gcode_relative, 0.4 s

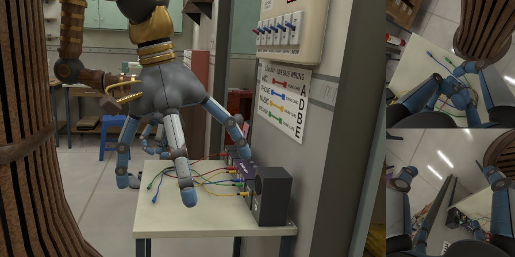R 398 -459 1048, 25 0 -97, 1 100 0, 195, tips 0 -110 179, 109 0 179, 0 109 179, -109 0 179. L 346 47 875, -28 -47 -84, -93 36 11, 23, tips 0 22 163, -26 0 113, 0 -21 163, 1 0 153. Base. Camera 356 -945 1248, 11 96 -26, 99 -10 4

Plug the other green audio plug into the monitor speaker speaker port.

T1 G91 G1 X0.3 Y0.0 Z-0.1
T2 G91 G1 X-10.2 Y-19.1 Z-23.3 A-1.0 B0.5 C3.5 S22.9
T2 M100 (ring) 9.5 0.0 -13.1
